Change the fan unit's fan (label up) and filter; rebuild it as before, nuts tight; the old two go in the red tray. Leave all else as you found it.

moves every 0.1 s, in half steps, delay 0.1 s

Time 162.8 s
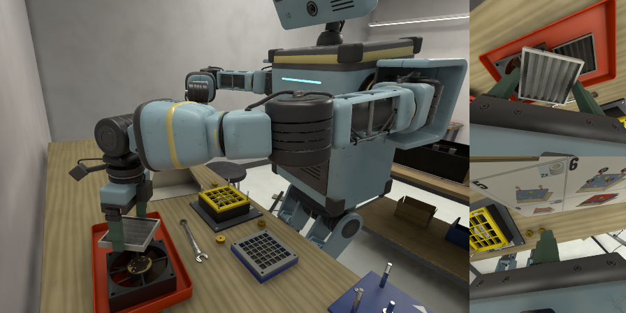C520 R472574458504600495447507585000e471511538 L454586352500600500505500600091e528518335

hold
hold
hold
hold
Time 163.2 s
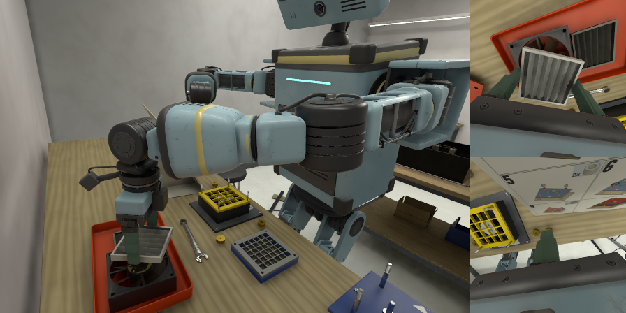C520 R473574453504600495443507582000e469511533 L460586348500600500501500600091e535518333

hold
hold
hold
hold
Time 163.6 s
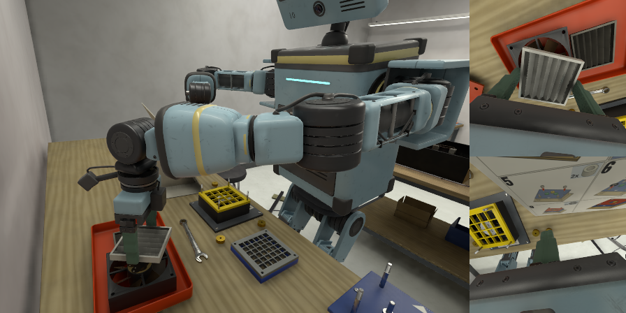C520 R473574453504600495443507582000e469511533 L460586348500600500501500600091e535518333

L506498509500498500500
L513496522500494500500
L523494539500490500500
L534492559500486500500
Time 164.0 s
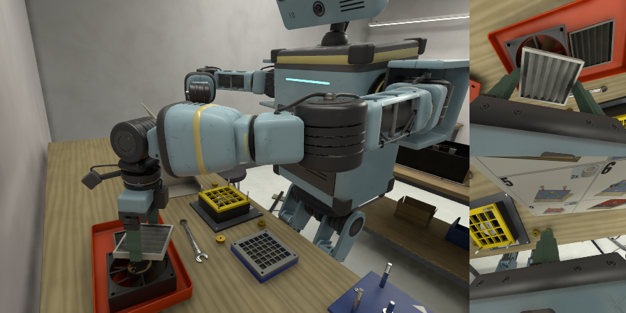C520 R473574453504600495443507582000e469511533 L461586350500600500499500600091e535518332

L543490576500482500500
L548488587500480500500
L551488589500480500500
L553488591501478498500
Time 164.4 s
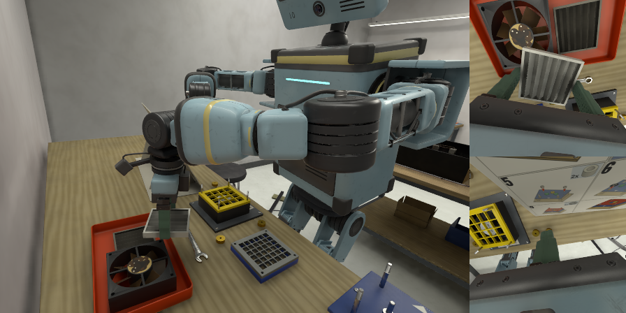C520 R473574453504600495443507582000e469511533 L471583368499600500484500599091e537516329

L552490592501478498500
L552492592500478500500
L552496592500478500500
L552498592501478498500
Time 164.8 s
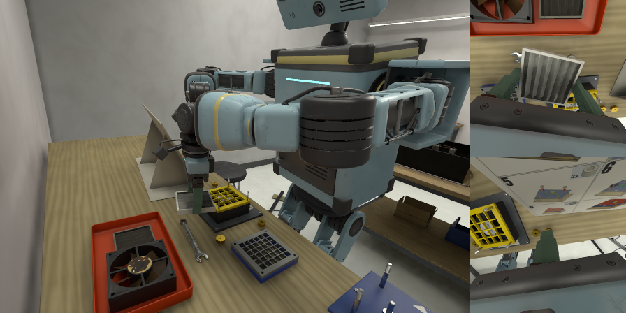C520 R473574453504600495443507582000e469511533 L481581385499600499470500596091e536516331

L552500592501478498500
L549504588500478500500
L545514577500478500500
L536526563500480500500
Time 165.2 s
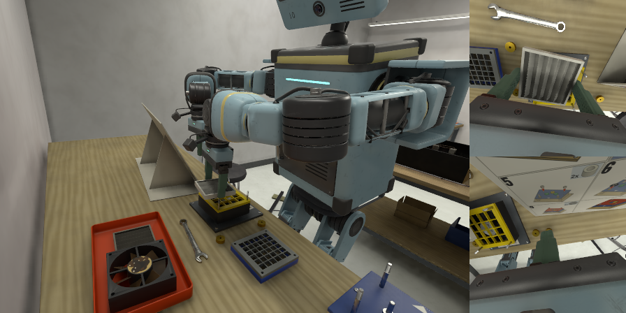C520 R473574453504600495443507582000e469511533 L493581405499600499455500589091e531517339

L524536542500484500500
L515540523501488498500
L506532509
L502520504500498500500
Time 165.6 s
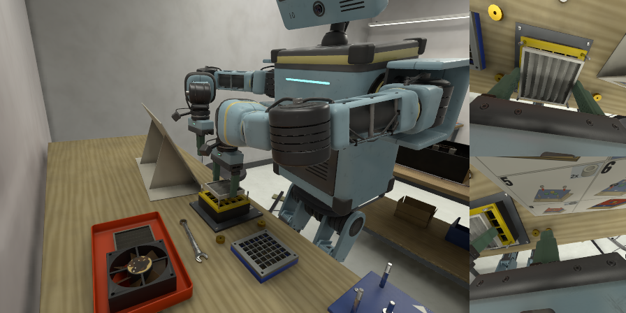C520 R473574453504600495443507582000e469511533 L499589416500600500444500583091e528523345

L500508500
hold
hold
L498502499502498501500
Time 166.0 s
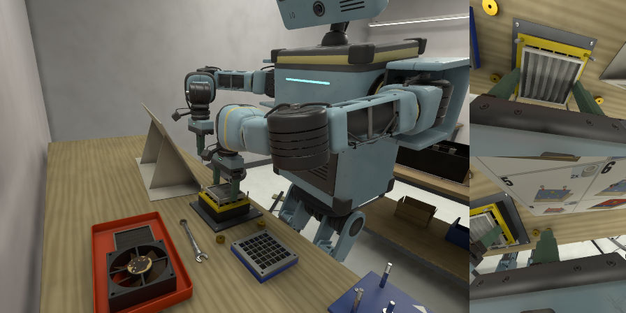C520 R473574453504600495443507582000e469511533 L499591416500600499443500582091e528524345

L497506500
L497508500
L500510500501500498500
L500508500
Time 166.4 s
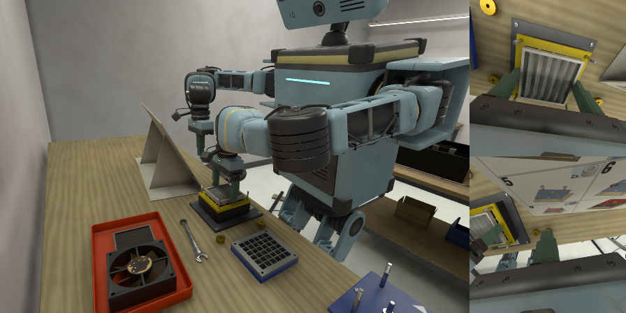C520 R473574453504600495443507582000e469511533 L498592416499600500443500582091e528524345

L500506500
hold
L500502500
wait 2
L500502500500500500513
hold
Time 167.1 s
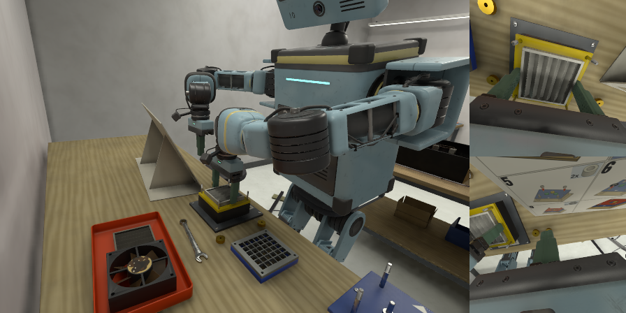C520 R473574453504600495443507582000e469511533 L498593416500600500442500582091e529525345

hold
hold
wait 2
L500494500
R501500498 L500484500
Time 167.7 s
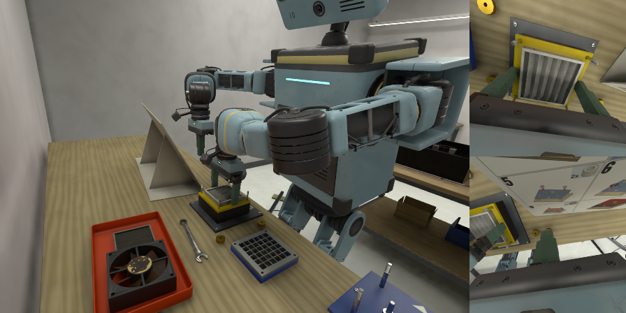C520 R473574453504600495443507582000e469511533 L498594416500600500442500582104e529525345

R506500492 L501470498
R511502481 L504462495
R520504463 L511460481
R531506444 L520462465502500501460
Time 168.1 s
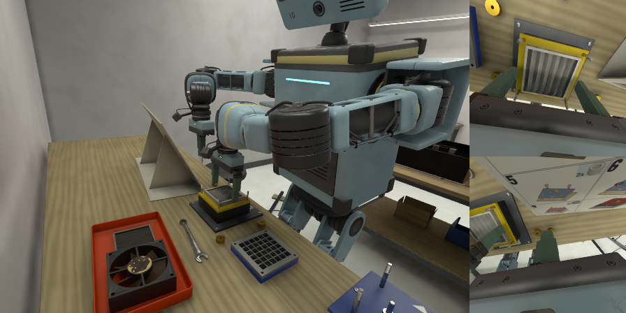C520 R475574450504600495443507582000e466511528 L499587415500600500442500582104e529521343

R543508425 L533474445502500501460
R550510415 L543488427502500501460
R553512410e474508390 L550496418503500500460
R553510410 L554502413503500500460
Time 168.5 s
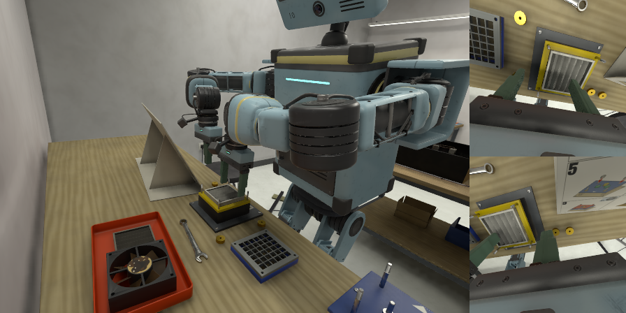C520 R484576434504600495443507582000e460514507 L507582402498600502442498582066e539518327

R552510412 L555508414502500501460
R552510412500498500500 L554518416502500501460
R552510412 L551526416502500501470
R551512411e515510395 L551532416e594502442
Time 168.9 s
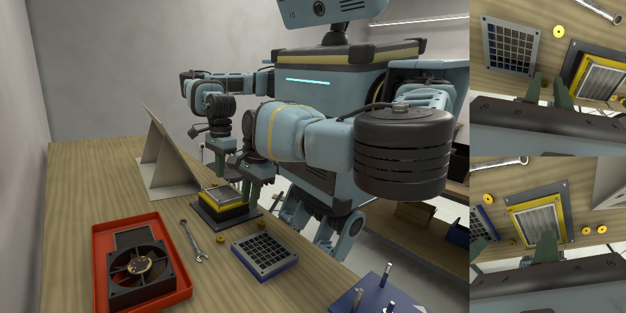C520 R496579414504600495443506582000e460517482 L518584383497600504442496582008e558519311

R549516412e522510399 L553536417502500501500e598500450
R549524417e528516407 L550538418
R544540426 L551540421502502501500
R538554434 L547538425
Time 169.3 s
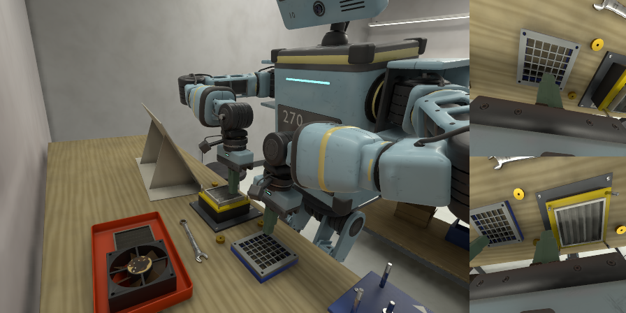C520 R507583395504600495443506582000e466521462 L530592365496600505443494582000e581519302

R531560448 L539530437502500501500
R524556461497498500500 L527522453
R514542473 L516514472
R509528484 L507506488
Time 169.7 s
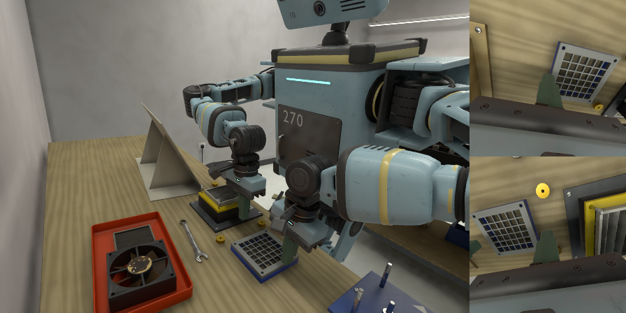C520 R513594385504600495442507581000e471527453 L537598353496600506443492582000e593520300

L502502497
R501504498
L500500500
hold
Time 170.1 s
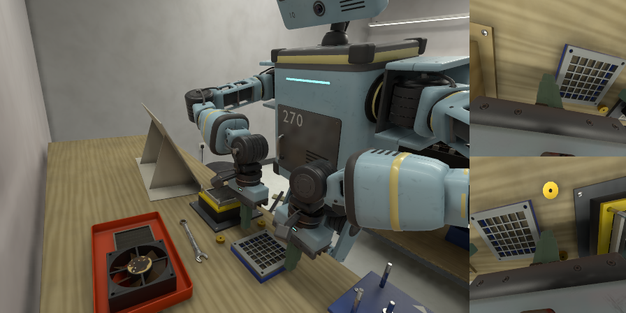C520 R514598383504600494442507581000e473530451 L538599351496600506443493582000e595520299

R499500502
hold
hold
R499500502
hold
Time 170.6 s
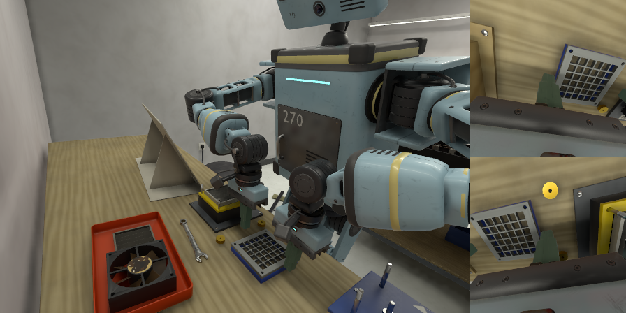C520 R514598383504600494442507581000e473530452 L538599351496600506443493582000e595520299

hold
hold
R501504498 L499504502
R504508495500502500500 L498510503
R505518494 L496518505501500498500
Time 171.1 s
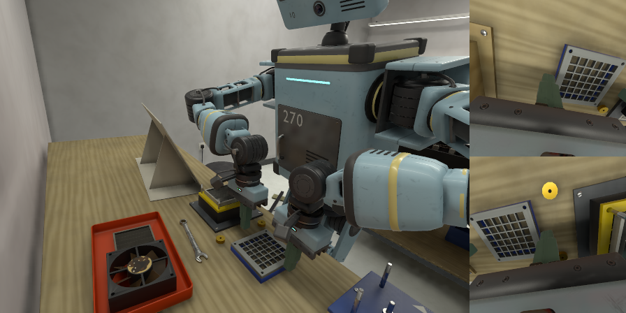C520 R514599383504600494442507581000e473530451 L538600352496600506443493582000e594520300

R505524494500502500500 L496522505
R505526494 L496526505500502500500
R504524495e506506492 L498524506
R504518495 L498518506
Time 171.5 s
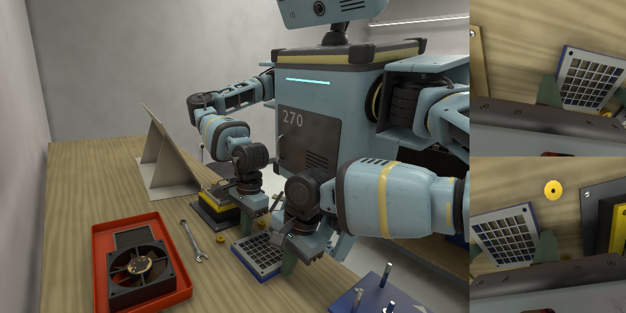C520 R515604382504600494443507582000e474533450 L537605353496600506444493582000e592522300

R505510494 L495510506
R506504492 L492504507
R506502492 L494502508
R506500492500500500500 L494500508
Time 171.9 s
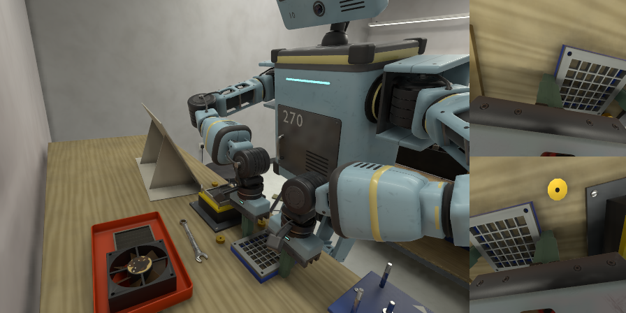C520 R515606381504600495443507582000e476533449 L536606354497600506444493582000e590524301

R506500492
hold
hold
R506496492 L494496508
R506492492 L494492508
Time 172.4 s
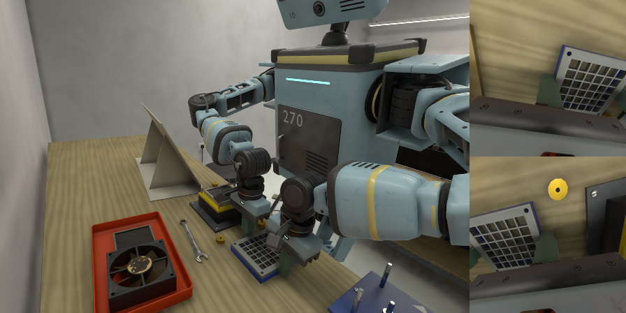C520 R515606381503600496443505582000e476533448 L536606354497600505444494582000e590524301

R506484492 L494484508
R508476493 L496478509
R508476493 L496478509
R509482491 L494482508
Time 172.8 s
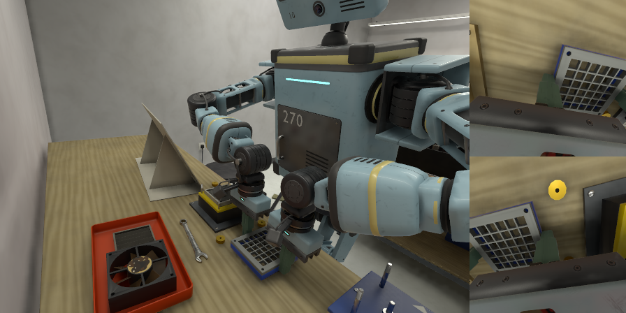C520 R515602381503600496443505582000e475531448 L536603354497600505444495582000e590523300

R509488491 L494488508
hold
hold
hold
R504490495 L492490511
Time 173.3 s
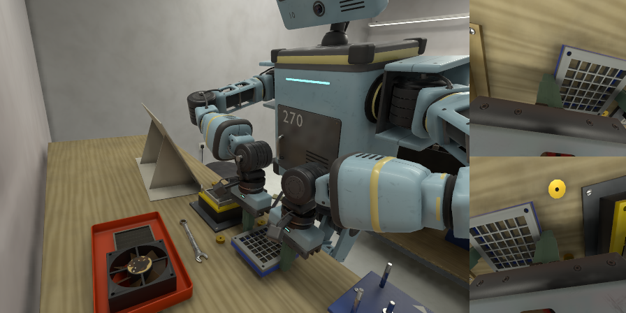C520 R515601381503600496443505582000e475531448 L536602354497600505443495582000e590522300

R500480503 L489482519e486488499
R496466512 L484466528
R489454522 L478452536
R483442530 L473442544503500502500
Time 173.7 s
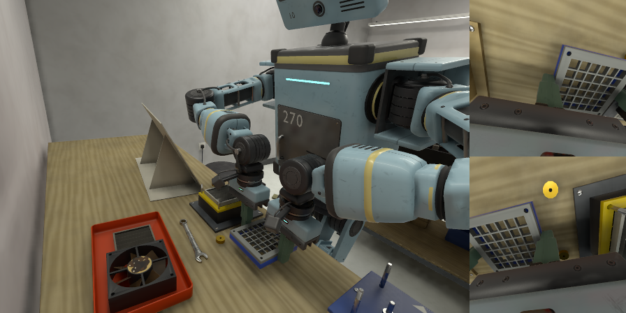C520 R513595384503600496443505582000e472528452 L534596358497600505443495582000e586519301

R481434536 L471436550
R479440542e470462548 L467440555
R476450547e470464555 L465450561
R471466553 L460466568
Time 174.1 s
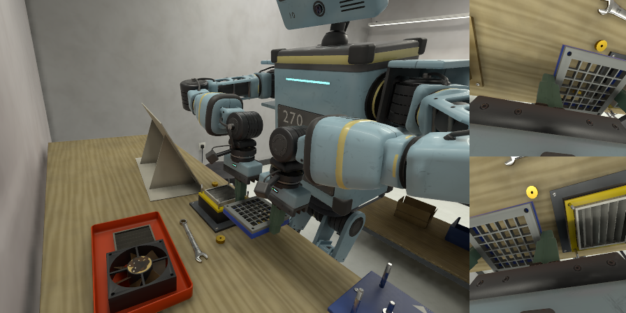C520 R508584393503600495443505582000e467522459 L529585366497600505443495582000e578516302

R466480560 L457480573
R466488564 L455488579
R463494567 L454494580503500502500
R463496567 L453496582e419502553
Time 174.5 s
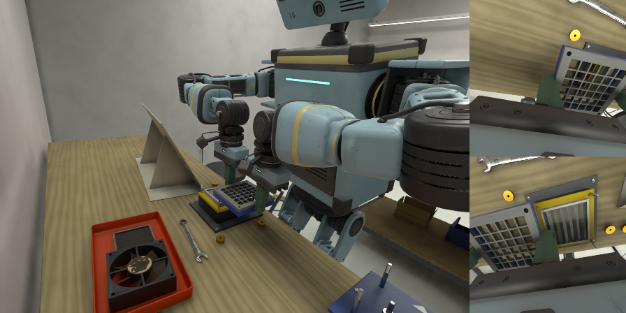C520 R499581409503600495443505582000e460518479 L520581383498600505443495582000e557517312

R463498567497498498500 L454498580
R467500562 L455498576
R470502555e500492574 L460502568
R478504541 L470504555
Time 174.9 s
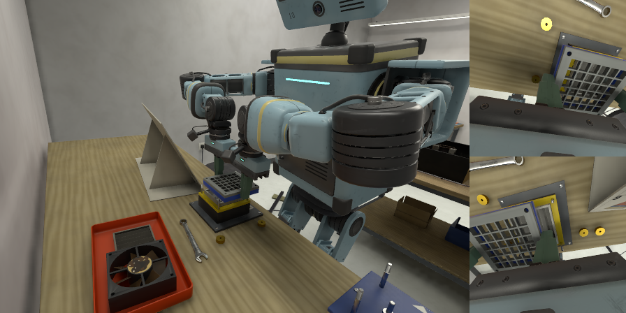C520 R491581423503600495443506582000e459517493 L512582396498600505443495582000e545517321

R486506527 L478506541
R496508512 L485506524
R503506500 L491504513
L495502506
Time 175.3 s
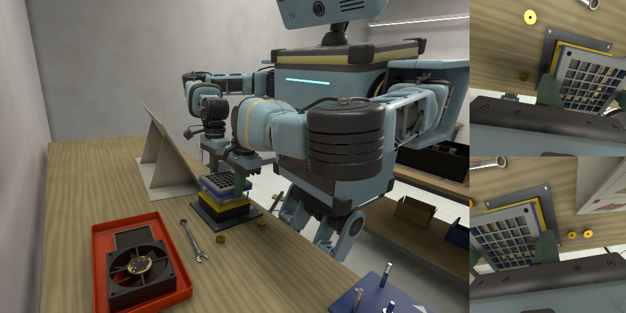C520 R488583429503600495443506582000e460517503 L509583402498600505443495582000e539519328

hold
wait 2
R506500495
R505502494 L495500506
R505502494 L495502506
